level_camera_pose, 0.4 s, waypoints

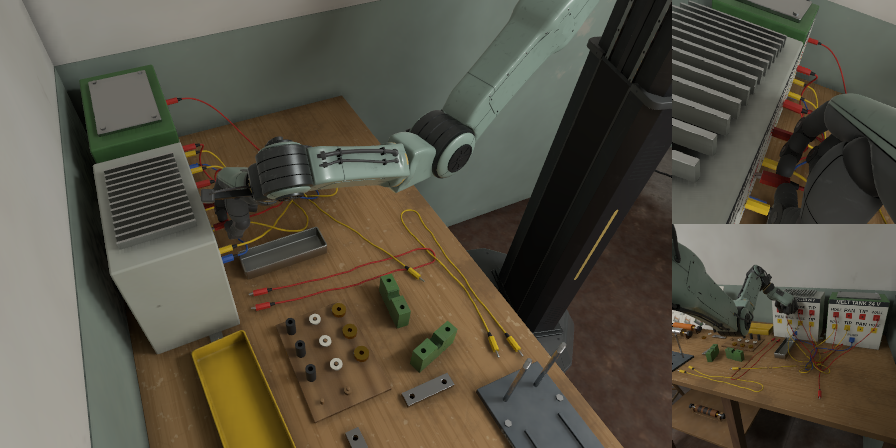R -203 665 598, -30 95 -10, -33 -1 94, 0, tips 20 44 128, 28 68 131, 8 55 76, -14 52 67. Base. Camera 827, 0 74 67, 100 1 0
R449666399470595490467499594000t500500500i500500500m500500500r500500500 B500500500

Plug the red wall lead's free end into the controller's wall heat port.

R449666399469594489466500594001t505523486i501477484r500499500 B501500501
